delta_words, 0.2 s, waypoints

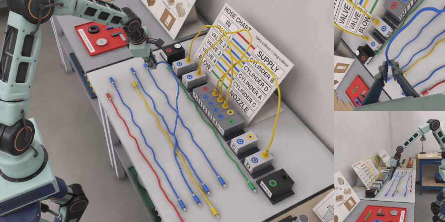R -54 993 1097, 25 92 28, -8 31 -95, 12. Base. Camera 1121, 0 76 65, 100 0 0

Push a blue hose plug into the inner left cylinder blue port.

R right 24 down 1 near 10 tipnear 2 ccw 6 tipright 8 close 12 B500500500
